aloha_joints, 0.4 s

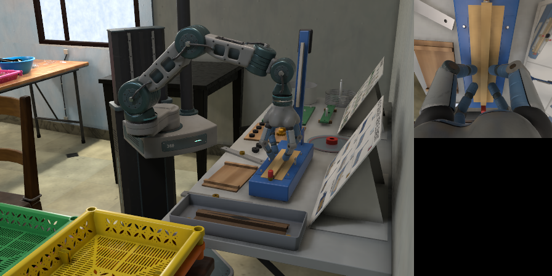R joints 45 -91 40 73 0 67 51, 508 222 97, 0 0 -100, 100 -9 0, 40, tips 0 -30 157, 29 0 157, 0 30 157, -29 0 157. Torso joints 531. Base. Camera 1571 -578 613, -84 43 -33, 46 89 -2
[0.785, -1.580, 0.700, 1.279, -0.004, 1.164, 0.887, 0.25, 0.000, -0.030, 0.157, 0.029, 0.000, 0.157, 0.000, 0.030, 0.157, -0.029, 0.000, 0.157, 0.531, 0.000, 0.000, 0.000]

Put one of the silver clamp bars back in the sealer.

[0.963, -1.616, 0.606, 1.395, -0.001, 1.141, 0.256, 0.26, 0.000, -0.031, 0.157, 0.031, 0.000, 0.158, 0.000, 0.030, 0.157, -0.031, 0.000, 0.158, 0.531, 0.000, 0.000, 0.000]
